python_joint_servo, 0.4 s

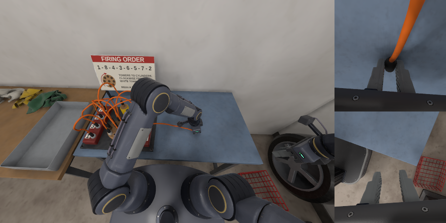R joints -13 -32 -43 114 -30 75 -51, 210 -448 242, 19 9 -98, 42 -91 0, 28. L joints -45 61 -5 90 -3 30 143, 406 -171 26, 5 -25 -97, 99 15 1, 17. Torso joints 495. Base. Head 3 53. Camera 46 1 701, 60 3 -80, 5 -100 0
right.servo_j([-0.235, -0.565, -0.751, 1.981, -0.526, 1.308, -0.891])
right.gripper.move(0.028)
left.servo_j([-0.778, 1.071, -0.083, 1.575, -0.052, 0.525, 2.495])
left.gripper.move(0.017)
torso.move(0.495)
base.move(0.000, 0.000, 0.000)
head.move(0.049, 0.921)

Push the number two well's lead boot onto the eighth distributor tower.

left.servo_j([-0.785, 0.966, -0.075, 1.593, -0.075, 0.652, 2.429])
left.gripper.move(0.000)
